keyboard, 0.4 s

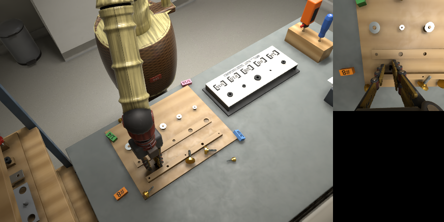R -129 858 390, 0 100 -1, 82 0 57, 23. Base. Camera 891, -8 81 58, 100 9 0

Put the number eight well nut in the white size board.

> r15 w1
